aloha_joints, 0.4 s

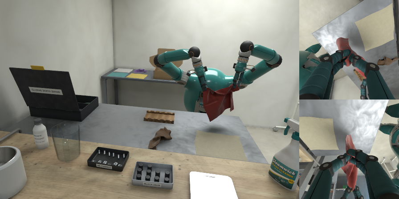R joints 148 70 -86 92 -46 85 57, 479 -86 265, 0 39 -92, -100 -1 0, 0, tips 0 -5 146, 12 5 147, -12 6 147. L joints 160 60 -95 84 -49 97 28, 478 93 295, 4 -11 -99, 86 -50 9, 0, tips 0 5 146, 12 -5 147, -12 -5 147. Torso joints 370. Base. Camera 1698 -242 621, -92 -15 -36, -17 98 3
[2.786, 1.044, -1.651, 1.467, -0.861, 1.700, 0.496, 0.00, 0.000, 0.005, 0.146, 0.012, -0.005, 0.147, -0.012, -0.005, 0.147, 2.589, 1.215, -1.508, 1.609, -0.800, 1.486, 1.003, 0.00, 0.000, -0.005, 0.146, 0.012, 0.005, 0.147, -0.012, 0.006, 0.147, 0.370, 0.000, 0.000, 0.000]

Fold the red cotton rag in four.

[2.784, 1.034, -1.700, 1.410, -0.833, 1.696, 0.724, 0.00, 0.000, -0.002, 0.143, 0.012, 0.001, 0.145, -0.012, 0.002, 0.144, 2.647, 1.093, -1.545, 1.454, -0.843, 1.638, 0.987, 0.00, 0.000, 0.004, 0.142, 0.012, -0.003, 0.144, -0.012, -0.001, 0.144, 0.371, 0.000, 0.000, 0.000]
